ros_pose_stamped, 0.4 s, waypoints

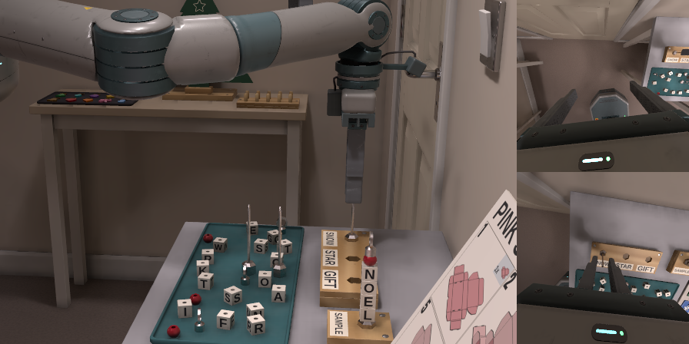R 727 -377 104, 0 0 -100, -18 -98 0, 26. L 691 -4 314, 0 0 -100, 0 -100 0, 128. Camera 485 -1440 468, 8 95 -29, 100 -9 0
right_pose: {position: {x: 0.7272, y: -0.3768, z: 0.1044}, orientation: {x: -0.996, y: 0.092, z: 0.000, w: 0.001}}
right_gripper: {position: 0.0263}
left_pose: {position: {x: 0.6909, y: -0.0036, z: 0.3136}, orientation: {x: -1.000, y: -0.001, z: 0.001, w: 0.001}}
left_gripper: {position: 0.1280}

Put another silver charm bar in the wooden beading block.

right_pose: {position: {x: 0.5872, y: -0.4305, z: 0.1338}, orientation: {x: -0.984, y: 0.180, z: 0.000, w: -0.001}}
left_pose: {position: {x: 0.6906, y: -0.0036, z: 0.3138}, orientation: {x: -1.000, y: -0.001, z: 0.001, w: 0.000}}
